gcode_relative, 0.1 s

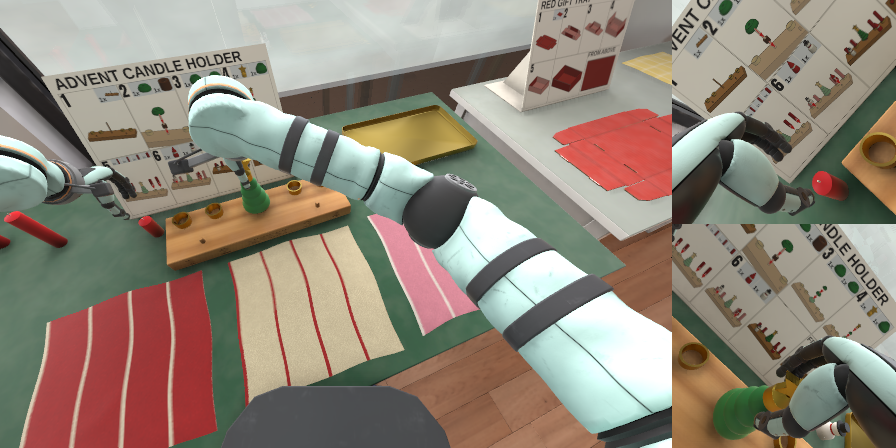R 558 185 141, 0 1 -100, 93 37 0, 42, tips 13 12 104, 18 67 105, 3 67 105. L 511 419 107, 0 0 -100, -96 -28 0, 43, tips 13 -12 105, 18 -67 106, 3 -67 105. Base. Head 0 42. Camera 199 3 497, 56 0 -83, 0 -100 0

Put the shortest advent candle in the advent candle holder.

T1 G91 G1 X0.7 Y-1.4 Z6.6 A0.0 B0.0 C0.0 S41.8
T2 G91 G1 X0.0 Y0.0 Z0.0 A0.0 B0.0 C0.0 S43.2
